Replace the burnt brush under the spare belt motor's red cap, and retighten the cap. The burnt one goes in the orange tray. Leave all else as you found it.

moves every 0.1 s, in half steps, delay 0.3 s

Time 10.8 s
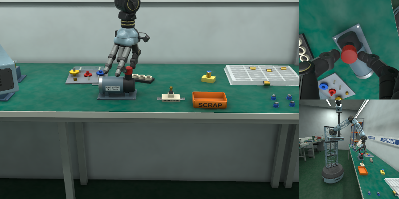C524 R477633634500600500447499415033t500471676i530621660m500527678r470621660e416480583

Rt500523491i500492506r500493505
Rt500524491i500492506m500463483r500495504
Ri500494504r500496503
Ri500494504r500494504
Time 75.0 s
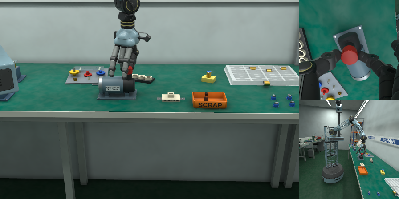C524 R477634635500600500458500409033t500471676i530595676m500528678r470595676e411482586

R498500499500408500500t500492500i500516491r500517491
R498500499500398500500t500495500i500517491r500517490e548486467
R500500498500396500500t500498500i500516490r500516489
R500500500502396500500i500513490r500514490
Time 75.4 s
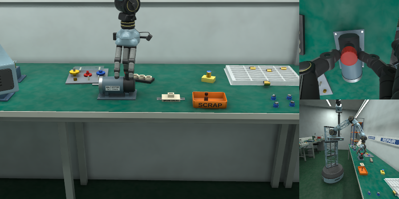C524 R477634635500600500492500400038t500469676i530596675m500529678r470596675e415481584

R498498500502394500500i500511491
R500498498500394500500r500506495
R501500498500396500500r500502498
R500500500500396500500r500502498
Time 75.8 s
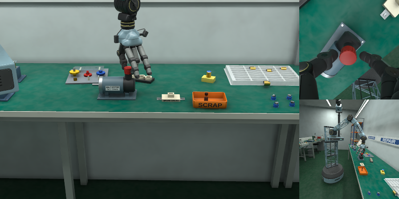C524 R476635635500600500572500430046t500464676i530618662m500533678r470621661e427478575

R498500500500396500500i500501499r500505496
R498498500500396500500
R500500500500396500500r500502498
R500500498500394502500e552508462
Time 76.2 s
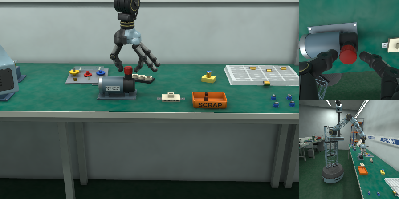C524 R476634635501600499600499503046t500464676i530624658m500533678r470622660e436478569

R500500498500396502500
R502498500502398500500
R500500500502400500500
R500500500500400500500
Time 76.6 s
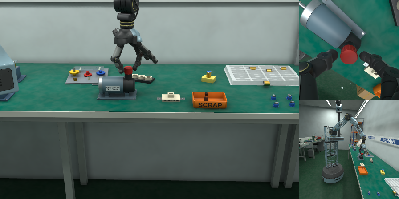C524 R476635635500600499574500567046t500464676i530624657m500533678r470625657e443479564

R502500500500400500500
R500500500500402500500
R498500499500404500500
R500500500500404500500e541524467
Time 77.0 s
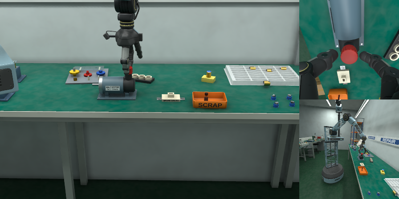C524 R476634635501600500506500600046t500464676i530625657m500533678r470625657e452481558

R500500500500404500500
R502500500500406500500
R500500500500408500500
R500500500500410500500
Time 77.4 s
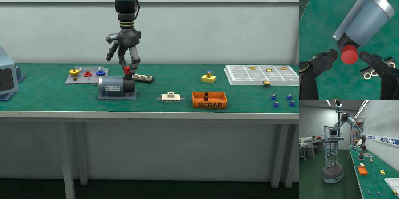C524 R476635635500600500437500578046t500464676i530625657m500533678r470625657e461485551

R500500500500410500500
R500500498500412500500e537534468
R498500500500412502500
R500502500500412502500e541546465
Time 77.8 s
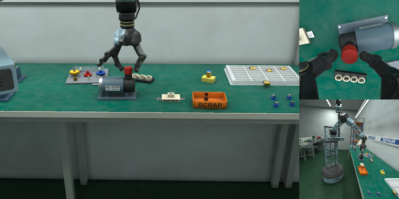C524 R476634635500600500402500518046t500464676i530625657m500533678r470625657e468491546

R500500500502414500500e549562459
R500500498502416500500e542556463
R502500500500416500500
R499500502500422500500e516526488
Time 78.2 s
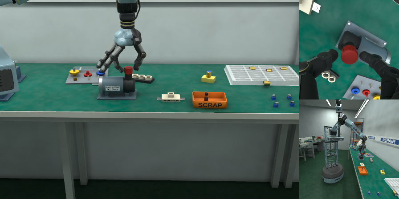C524 R476634635500600500412499453046t500464676i530625657m500533678r470625657e476499540

R497500503502430500500
R500500498500448500500t500503500m500497500
R500500498500472500500t500507500m500493500
R500500500500488500500t500510500m500490500
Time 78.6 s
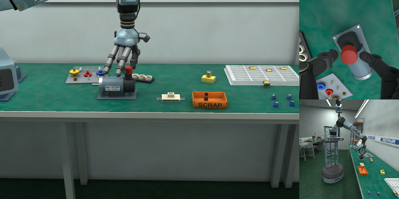C524 R476634635500600500456500410046t500464676i530625657m500533678r470625657e483508534

Rt500501500m500499500
Rt500507498i500497503m500490497r500497503
Rt500515495i500494505m500476491r500493506
Rt500525491i500493506m500464484r500493506
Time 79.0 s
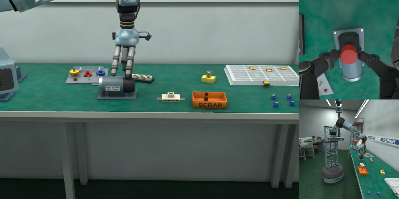C524 R476635635500600500482500402035t500469676i530625657m500527678r470625657e484510533

R500498500500516500500i500492506m500465484r500492506
R500498500500542500500t500525491i500492506m500464484r500492506e495492503
R500498500500564500500i500492506r500492506
R500498500500578500500i500492505r500492505
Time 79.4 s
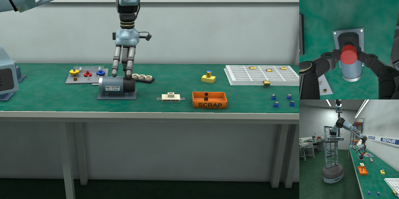C524 R476635635500600500482500402029t500472675i530620661m500524677r470619662e484510533

R500498500500584500500i500492505m500463483r500492505e486476512
R500498500500586500500i500492505r500492505
R500498500500586500500i500492505r500492504
R500500500500586500500i500492504r500494503e461448534
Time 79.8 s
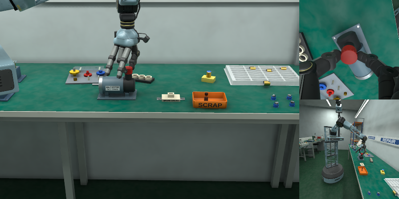C524 R476635635499600500442500419029t500473675i530610668m500525677r470610669e482507535

R500500500500588500500e442432550
R500498500500588500500i500495502r500495502
R500498500498588500500
R502498500498590500500
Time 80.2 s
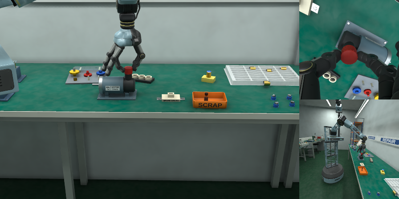C524 R476635635499600500404500470029t500473675i530601674m500525677r470600674e476499539

R502500500500592500500
R500500500500592500500
R500498500498592500500
R502500500498594500500
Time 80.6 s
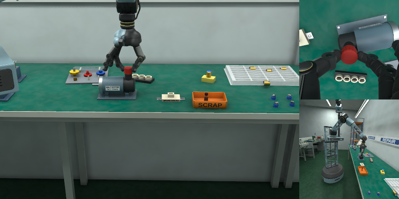C524 R476635635499600500407499537029t500473675i530596675m500525677r470596676e467490547

R502500500500596500500e467480525
R502500500500596500500
R502500500498596500500
R500500500498598500500
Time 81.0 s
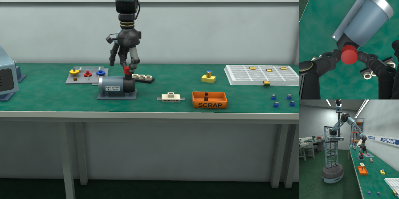C524 R476635635500600500453500588029t500473675i530596676m500525677r470595676e459485552

R502500500498600500500
R502500500500600500500
R502500500500602500500e462490528
R501500498498602500500
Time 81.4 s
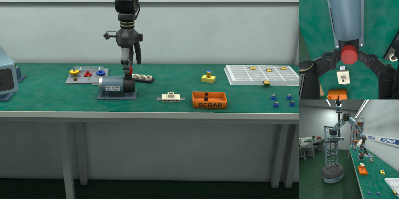C524 R476635635500600500525500597029t500473675i530596676m500525677r470595676e451481558

R502500500498602500500
R502500500498602500500
R501500498500602500500
R501500498500602500500
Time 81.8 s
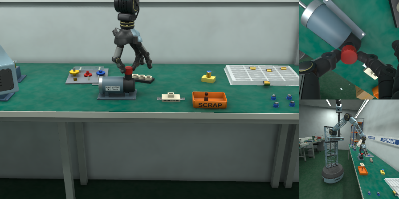C524 R476635635500600500585500552029t500473675i530596676m500525677r470595676e443479565

R500500498498604500500
R500500500499602502500e464504528
R502500500498594500500
R502500500500582500500
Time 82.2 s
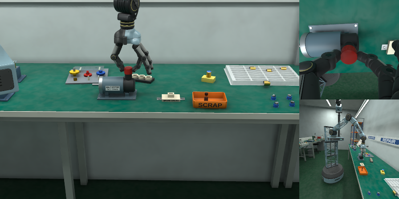C524 R476635635500600500595500468029t500472676i530596676m500524677r470595676e430478573

R500500500500562500500
R502500500500542500500
R502500500500532500500
R502500500500530500500
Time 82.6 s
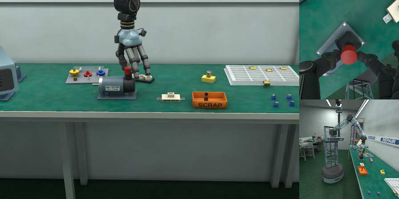C524 R476635635500600500559500419029t500473676i530596676m500524677r470595676e425479577

R502502500500528500500
R502502500500528500500
R502500500500524500500
R502500500500516502500
